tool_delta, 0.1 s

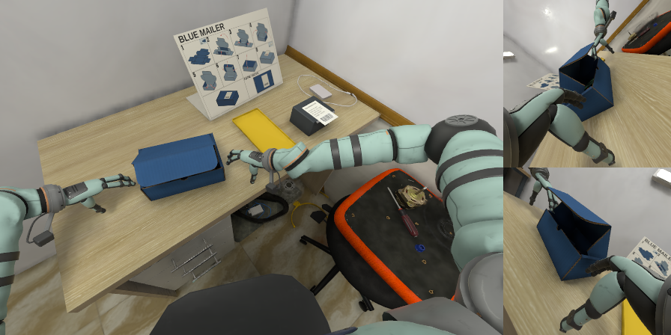R -17 525 346, -33 94 5, -76 -30 57, 81, tips 13 -10 103, 19 84 105, 3 90 105. L -355 515 246, 22 95 22, -67 31 -67, 81, tips 13 11 103, 19 -94 102, 4 -90 105. Base. Head -12 47. Camera 572, 3 82 56, 100 -3 0

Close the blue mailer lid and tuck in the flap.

R503495479500500500500i498505499m500500500 L492492463509504505500t500500500i498504502m499500501 B500500500
